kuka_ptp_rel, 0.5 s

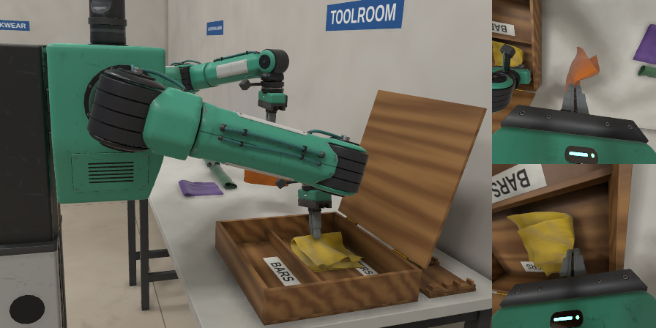R joints 75 4 -95 77 72 -94 74, 579 39 894, 1 -24 -97, 0 97 -24, 3. L joints 87 56 -75 114 93 -102 59, 522 272 1130, 0 0 -100, 0 100 0, 3. Torso joints 710. Base. Camera 26 -1032 1378, 30 92 -24, 95 -30 4

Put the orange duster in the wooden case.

R: PTP_REL {A1 -0.72, A2 -1.86, A3 -0.21, A4 -2.31, A5 -0.48, A6 0.48, A7 -0.26}
R: GRIP(3.2)
